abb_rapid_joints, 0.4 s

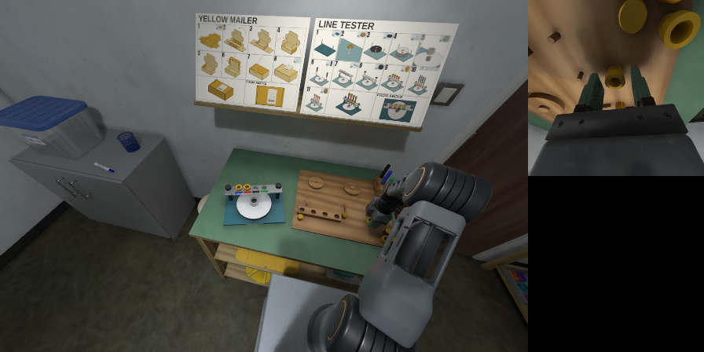R joints 23 50 95 0 36 69, 507 -186 46, -1 1 -100, -100 3 1, 44. Torso joints 548. Base. Camera 17 184 774, 65 15 -74, 22 -98 0
MoveAbsJ [22.6,49.6,95.0,0.2,35.9,69.1], vmax, fine, tool0;
g_MoveTo 44.1;
Set_torso [547.5];
Set_base [0.0,0.0,0.0];

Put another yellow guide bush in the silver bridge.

MoveAbsJ [22.6,50.5,94.6,0.2,35.5,69.1], vmax, fine, tool0;
g_MoveTo 18.1;
